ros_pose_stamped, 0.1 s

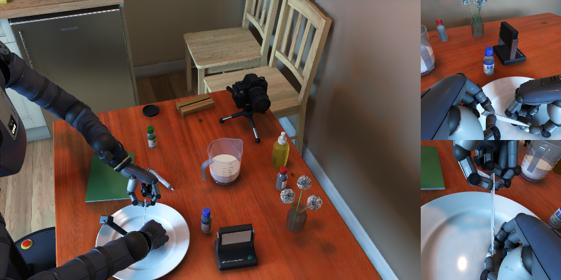R 407 -277 751, -22 26 -94, 77 63 0, 0, tips 17 34 106, 19 55 108, 6 44 69, -10 40 61, -22 40 55. L 433 -212 825, -11 -59 -80, -99 17 1, 0, tips 18 -38 107, 19 -50 108, 7 -45 63, -10 -43 56, -22 -42 51. Base. Camera 407 -983 1782, 20 71 -68, 96 -28 -1
right_pose: {position: {x: 0.4073, y: -0.2771, z: 0.7515}, orientation: {x: -0.421, y: -0.890, z: -0.074, w: 0.156}}
right_gripper: {position: 0.0005}
right_thumb: {thumb_x: 0.0174, thumb_y: 0.0342, thumb_z: 0.1063}
right_index: {index_x: 0.0186, index_y: 0.0553, index_z: 0.1084}
right_middle: {middle_x: 0.0060, middle_y: 0.0440, middle_z: 0.0689}
right_ring: {ring_x: -0.0095, ring_y: 0.0405, ring_z: 0.0611}
right_little: {little_x: -0.0217, little_y: 0.0396, little_z: 0.0553}
left_pose: {position: {x: 0.4332, y: -0.2119, z: 0.8248}, orientation: {x: 0.613, y: -0.724, z: 0.201, w: 0.244}}
left_gripper: {position: 0.0000}
left_thumb: {thumb_x: 0.0176, thumb_y: -0.0382, thumb_z: 0.1066}
left_index: {index_x: 0.0192, index_y: -0.0505, index_z: 0.1084}
left_middle: {middle_x: 0.0066, middle_y: -0.0450, middle_z: 0.0630}
left_ring: {ring_x: -0.0097, ring_y: -0.0429, ring_z: 0.0558}
left_little: {little_x: -0.0221, little_y: -0.0415, little_z: 0.0507}
base: {forward: 0.0000, left: 0.0000, turn_left: 0.000}

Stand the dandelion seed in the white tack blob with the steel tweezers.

right_pose: {position: {x: 0.4072, y: -0.2771, z: 0.7508}, orientation: {x: -0.421, y: -0.891, z: -0.073, w: 0.156}}
right_thumb: {thumb_x: 0.0174, thumb_y: 0.0359, thumb_z: 0.1056}
right_index: {index_x: 0.0186, index_y: 0.0530, index_z: 0.1069}
right_middle: {middle_x: 0.0059, middle_y: 0.0440, middle_z: 0.0690}
right_ring: {ring_x: -0.0096, ring_y: 0.0403, ring_z: 0.0618}
right_little: {little_x: -0.0215, little_y: 0.0396, little_z: 0.0552}
left_pose: {position: {x: 0.4333, y: -0.2120, z: 0.8296}, orientation: {x: 0.613, y: -0.724, z: 0.201, w: 0.244}}
left_gripper: {position: 0.0004}
left_thumb: {thumb_x: 0.0182, thumb_y: -0.0491, thumb_z: 0.1006}
left_index: {index_x: 0.0222, index_y: -0.0385, index_z: 0.0985}
left_ring: {ring_x: -0.0098, ring_y: -0.0430, ring_z: 0.0557}
left_little: {little_x: -0.0219, little_y: -0.0415, little_z: 0.0506}
